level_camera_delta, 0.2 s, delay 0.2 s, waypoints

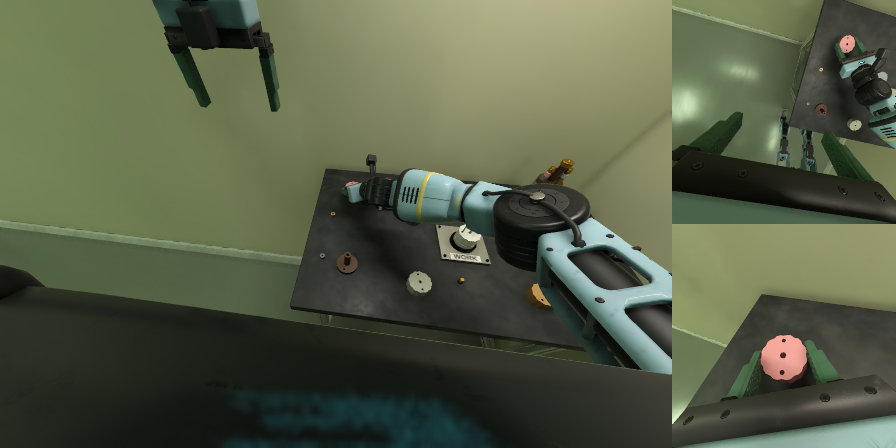R 59 523 565, -30 61 73, 93 0 38, 56. L -158 160 383, 0 100 0, 99 0 -13, 110. Base. Camera 555, 0 79 62, 100 0 0

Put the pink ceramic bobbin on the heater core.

R500408500499500500490 L500500500 B500500500
